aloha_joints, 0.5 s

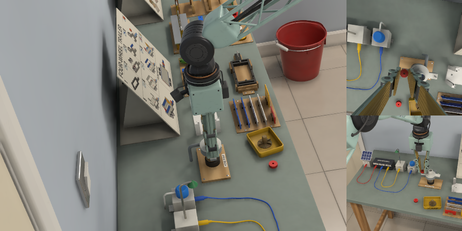R joints 12 59 64 0 57 167, 1006 -208 116, 0 0 -100, 1 -100 0, 23. Torso joints 165. Camera 1065 984 1196, 2 -78 -62, -99 8 -14
[0.211, 1.022, 1.125, 0.003, 0.993, 2.921, 0.13, 0.165]

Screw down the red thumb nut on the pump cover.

[0.212, 1.020, 1.124, 0.003, 0.996, 2.869, 0.22, 0.165]
